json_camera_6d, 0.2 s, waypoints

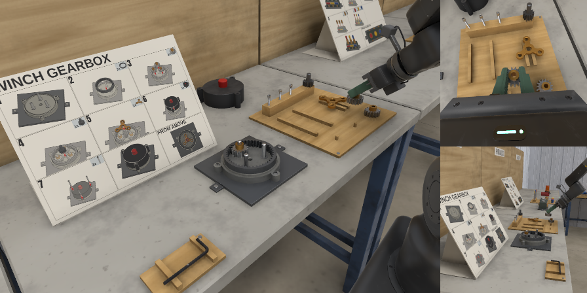R 359 -146 863, -40 27 88, 80 -37 47, 19. Camera 464, -6 -83 -55
{"arm": {"position": [0.359, -0.146, 0.863], "rotation": [-0.452, -0.889, 0.068, 0.800, -0.370, 0.473], "gripper": 0.019}}

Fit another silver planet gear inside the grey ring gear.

{"arm": {"position": [0.325, -0.137, 0.841], "rotation": [-0.493, -0.869, 0.043, 0.750, -0.399, 0.528], "gripper": 0.000}}
